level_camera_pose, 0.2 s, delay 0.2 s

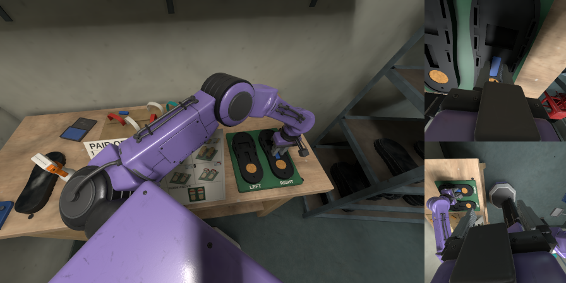R 422 201 89, 0 100 0, 30 0 -95, 94. L 292 605 363, 0 100 0, 99 0 14, 26. Base. Head 34 55. Camera 650, 0 82 57, 100 0 0
R606550272500600500530500405094 L573651341500600500599500514026 B500500500 E500500

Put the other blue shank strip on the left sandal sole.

R605550272 L564643345498600500600502505026
